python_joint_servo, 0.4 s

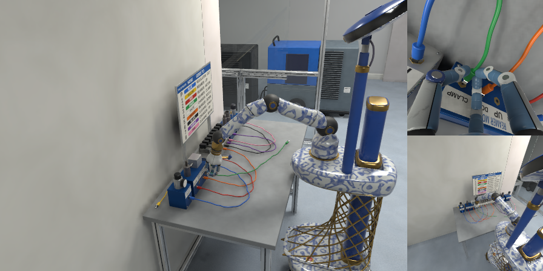R joints -20 57 7 70 -17 42 -61, 649 237 874, 23 0 -97, -10 99 -3, 6, tips 0 -18 146, 7 5 144, -3 6 143. Torso joints 570. Base. Camera 40 1712 1928, 36 -82 -45, -93 -36 -7
arm.servo_j([-0.352, 0.993, 0.121, 1.229, -0.298, 0.726, -1.063])
arm.gripper.move(0.006)
arm.move_thumb(0.000, -0.018, 0.146)
arm.move_index(0.007, 0.005, 0.144)
arm.move_middle(-0.003, 0.006, 0.143)
torso.move(0.570)
base.move(0.000, 0.000, 0.000)

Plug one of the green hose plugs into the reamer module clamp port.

arm.servo_j([-0.416, 0.934, 0.038, 1.371, -0.364, 0.532, -0.955])
arm.gripper.move(0.030)
arm.move_thumb(0.000, 0.012, 0.127)
arm.move_index(-0.025, -0.014, 0.114)
arm.move_middle(0.024, -0.014, 0.115)
